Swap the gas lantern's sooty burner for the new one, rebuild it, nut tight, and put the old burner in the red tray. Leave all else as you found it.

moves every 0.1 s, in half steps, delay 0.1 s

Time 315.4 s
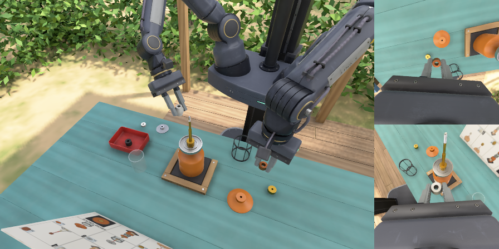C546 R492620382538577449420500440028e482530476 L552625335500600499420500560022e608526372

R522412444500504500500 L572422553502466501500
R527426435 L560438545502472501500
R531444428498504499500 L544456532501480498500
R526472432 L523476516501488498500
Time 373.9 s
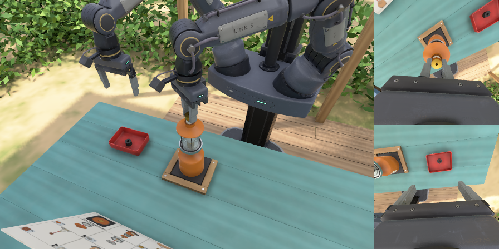C546 R442611400500600500409500541110e492527456 L499610363500600500468500595025e575536378

L503500499500620500500
L503500499500616500500
L503500499500618500500
L503500499500618500500
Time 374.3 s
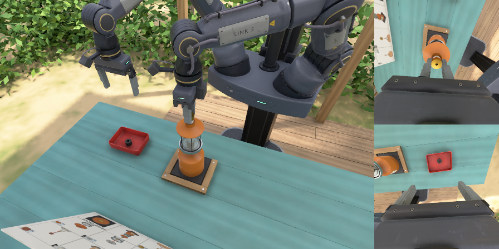C546 R442611400500600500409500541110e492527456 L499610363500600500540500591025e576538375

L503500499500616500500e504522475
L503500499500618500500
L503500499500618500500
L504500500500618500500
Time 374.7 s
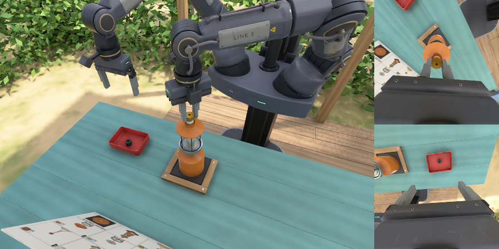C546 R442611400500600500409500541110e492527456 L499610363500600500595500530025e577541370

L504500500500618500500
L503500499500618500500
L503500499500616500500
L504500500500582500500
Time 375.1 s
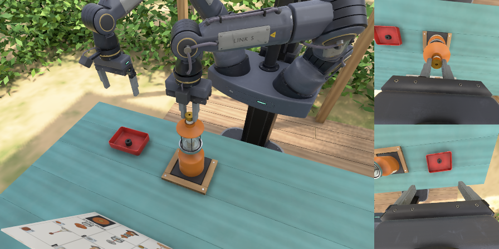C546 R442611400500600500409500541110e492527456 L499610363500600500580500440025e578545366

L504500500500536500500
hold
hold
L503500499500498500512
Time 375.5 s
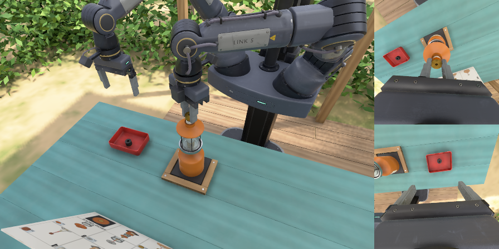C546 R442611400500600500409500541110e492527456 L499610363500600500562500421025e578546365

hold
hold
hold
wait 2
L503498504500496500500
